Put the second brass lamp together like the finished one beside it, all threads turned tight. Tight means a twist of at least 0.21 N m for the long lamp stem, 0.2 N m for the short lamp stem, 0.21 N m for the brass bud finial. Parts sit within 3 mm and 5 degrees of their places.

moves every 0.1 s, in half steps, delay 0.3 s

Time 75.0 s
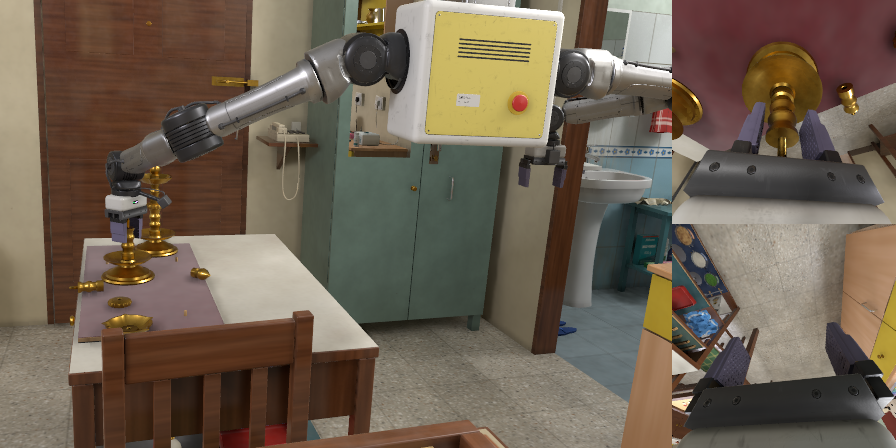C514 R644571689500600500597500525094e715500657 L378613641500600499474499404044e430538585

L500500500500380502500
L500500500500386502500
L500500500500406500500
L502502500500430500482
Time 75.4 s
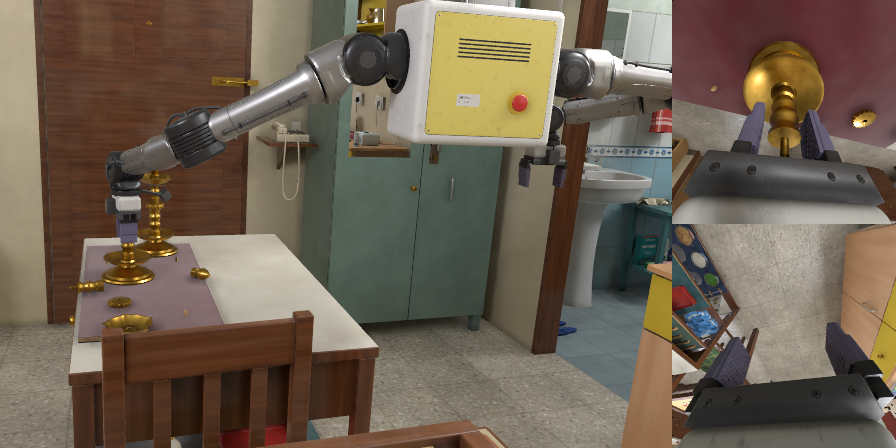C514 R644571689500600500597500525094e715500657 L378613642500600500554500416044e431541585

L500500500500460500500
L500500500500482500500
hold
hold
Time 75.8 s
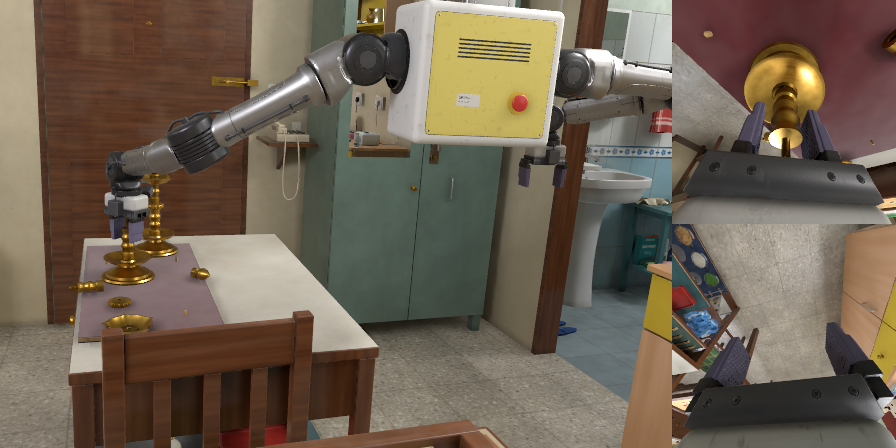C514 R644571689500600500597500525094e715500657 L378613642500600499592500462044e432544586

hold
hold
hold
hold
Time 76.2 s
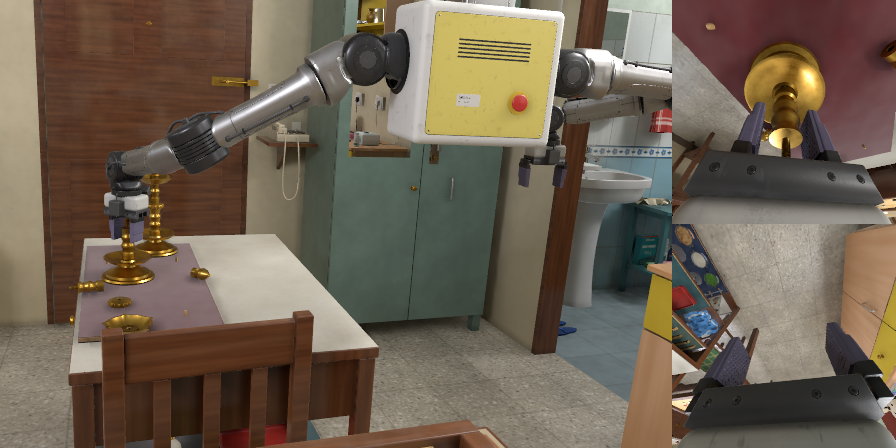C514 R644571689500600500597500525094e715500657 L378613642500600499594500466044e433544586

hold
L498500500500548500494
L498500500500594500500
L498500500500618500500
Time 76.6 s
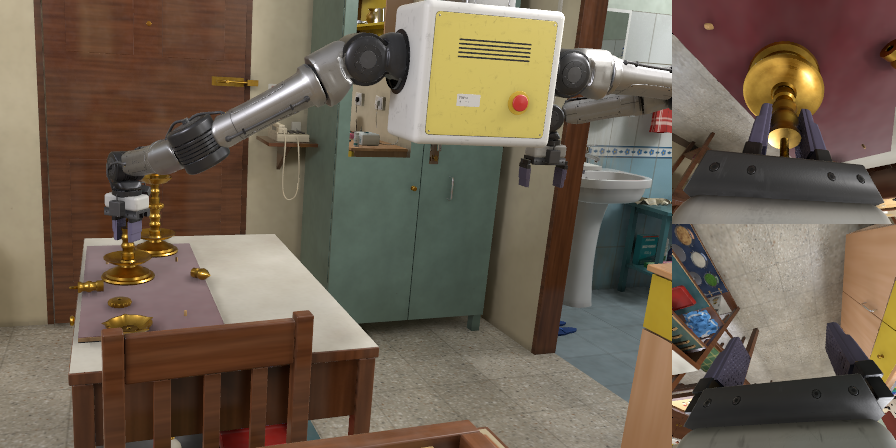C514 R644571689500600500597500525094e715500657 L378613641500600499594500466030e433544586

L498500500500618500500
L498500500500618500500
L498500500500618500500
L500500498500618500500
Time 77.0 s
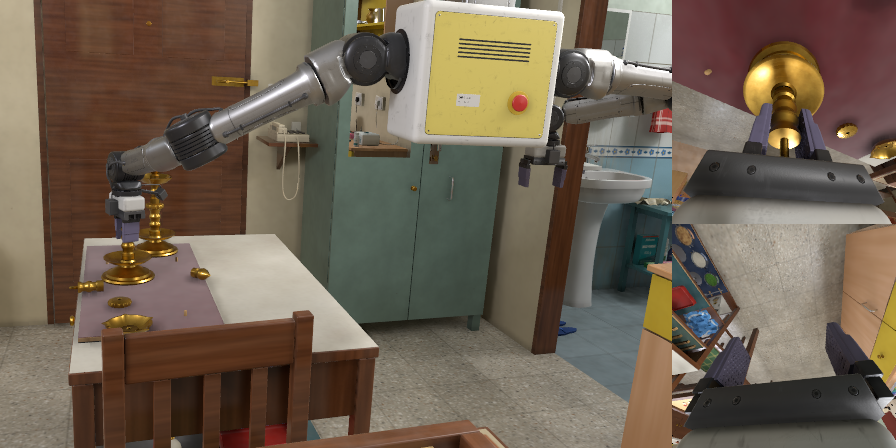C514 R644571689500600500597500525094e715500657 L378613642500600500556500417030e432542585

L500500498500620500500
L500500498498620500500
L500500496498618500500
L498500496498618500500
